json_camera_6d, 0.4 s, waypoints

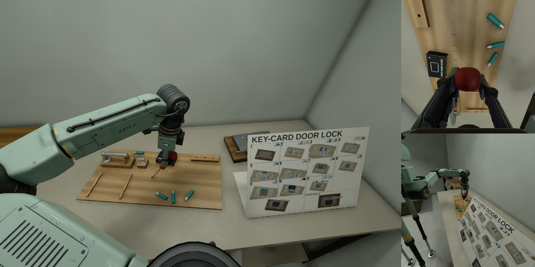R -125 92 570, -22 72 66, -7 66 -75, 31. Base. Camera 1354, 0 -75 -66
{"arm": {"position": [-0.125, 0.092, 0.570], "rotation": [0.974, 0.206, 0.093, -0.069, 0.662, -0.746], "gripper": 0.031}, "base": [0.000, 0.000, 0.000]}

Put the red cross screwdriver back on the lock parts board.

{"arm": {"position": [-0.073, 0.144, 0.611], "rotation": [0.994, 0.106, 0.002, -0.069, 0.662, -0.746], "gripper": 0.027}, "base": [0.000, 0.000, 0.000]}
